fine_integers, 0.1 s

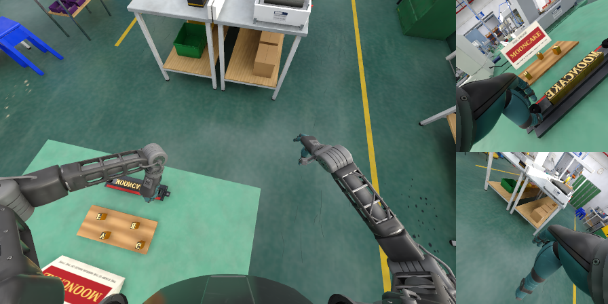R 479 -329 900, 0 0 -100, 100 0 0, 96, tips 15 -12 123, 21 106 124, 4 106 125, -13 107 122. L 303 334 848, -8 3 -100, 91 -40 -9, 29, tips 20 -25 124, 25 -70 125, 5 -68 125, -10 -43 56. Camera 216 0 1564, 36 0 -93, 0 -100 0
47939,-32924,90005,22205,22222,-3,9600,1495,-1203,12306,2111,10564,12424,395,10632,12533,-1254,10668,12163,30259,33421,84845,-25705,-16749,758,2915,1996,-2470,12411,2451,-6985,12518,485,-6783,12485,-1000,-4263,5602

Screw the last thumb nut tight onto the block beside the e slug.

47934,-32969,90010,22227,22197,-7,9600,1492,-1200,12307,2112,10562,12425,393,10631,12533,-1256,10666,12164,30358,33315,85745,-25711,-16753,773,6924,1596,-370,12411,2351,-8885,12518,585,-8983,12485,-1000,-4063,6402
